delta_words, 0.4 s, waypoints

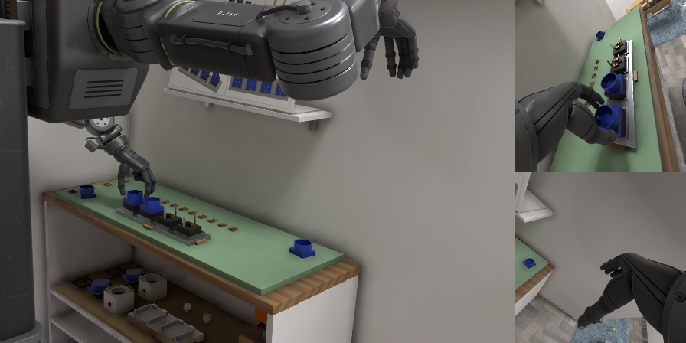R 213 94 1028, 0 100 0, 68 0 73, 81, tips 13 -10 103, 18 89 104, 3 90 105, -11 90 102, -24 88 86. L -286 476 1487, 1 100 2, -99 0 12, 49, tips 13 -8 105, 20 -70 105, 6 -70 105, -8 -33 54, -18 -33 48. Base. Camera 550, 2 26 97, 100 -6 0

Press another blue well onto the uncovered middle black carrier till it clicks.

R right 0 tipaway 0 L left 16 up 25 away 12 ccw 1 open 1t500500500i500500500m500500500r500499501l500500502 B500500500
